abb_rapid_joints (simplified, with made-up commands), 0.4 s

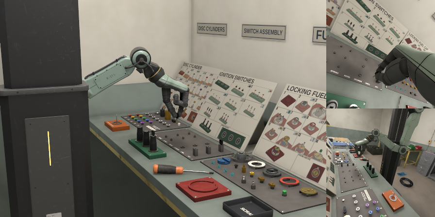R joints 102 -1 119 6 -77 -8, 13 -487 977, -1 -9 -100, -7 -99 9, 0, tips 20 47 148, 24 64 150, 8 53 76, -13 51 68. Torso joints 757. Base. Camera -1456 63 1347, 92 -31 -22, -32 -95 -1
MoveAbsJ [102.4,-0.5,119.2,5.6,-77.0,-7.6], v10, fine, tool0;
g_MoveTo 0.0;
Set_thumb [19.8,46.8,147.9];
Set_index [24.3,64.4,150.0];
Set_middle [8.2,53.3,76.2];
Set_ring [-13.4,51.0,67.6];
Set_torso [757.2];
Set_base [0.0,0.0,0.0];

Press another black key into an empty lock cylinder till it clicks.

MoveAbsJ [95.8,-11.4,129.7,1.3,-76.8,-1.6], v300, fine, tool0;
Set_thumb [23.6,69.7,138.9];
Set_index [26.2,41.6,139.2];
Set_middle [8.2,52.9,76.5];
Set_base [0.1,0.0,0.0];
